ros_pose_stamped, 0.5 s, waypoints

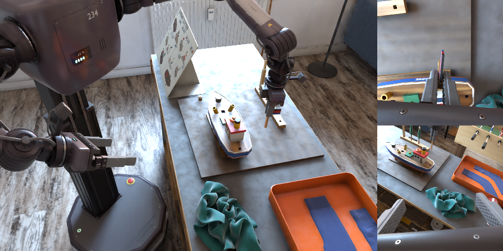R 407 -178 402, 34 79 -52, 94 -21 28, 110. L 560 383 198, -1 -1 -100, 61 -79 0, 7. Base. Camera 827 -464 945, -43 58 -69, 81 59 -1
right_pose: {position: {x: 0.4068, y: -0.1777, z: 0.4021}, orientation: {x: -0.637, y: -0.594, z: -0.449, w: 0.199}}
right_gripper: {position: 0.1100}
left_pose: {position: {x: 0.5599, y: 0.3832, z: 0.1983}, orientation: {x: 0.947, y: 0.321, z: -0.006, w: 0.002}}
left_gripper: {position: 0.0071}
base: {forward: 0.0000, left: 0.0000, turn_left: 0.000}

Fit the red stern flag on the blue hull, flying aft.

right_pose: {position: {x: 0.4069, y: -0.1779, z: 0.4020}, orientation: {x: -0.636, y: -0.594, z: -0.450, w: 0.199}}
left_pose: {position: {x: 0.5573, y: 0.3432, z: 0.2065}, orientation: {x: 1.000, y: 0.026, z: -0.004, w: -0.001}}
left_gripper: {position: 0.0000}
base: {forward: 0.0000, left: -0.0001, turn_left: 0.000}
